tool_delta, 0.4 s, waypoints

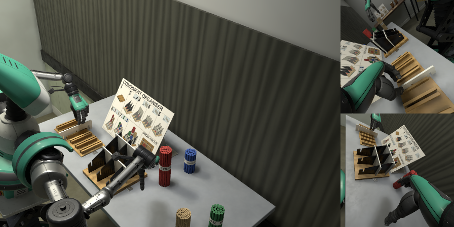R -63 988 1009, 0 100 1, 7 -1 100, 96, tips 15 -12 123, 21 106 124, 4 106 125, -13 107 122, -28 104 102. L -436 1105 1523, 0 100 -1, -66 1 75, 21, tips 15 -29 125, 24 -65 125, 6 -66 125, -10 -40 66, -21 -39 60. Base. Camera 1194, 2 56 82, 100 -4 0

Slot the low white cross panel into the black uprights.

R500500500t500500500r500500500 L500502535500500500485t500491500i500508500m500507500r500500500l499500499 B500500500
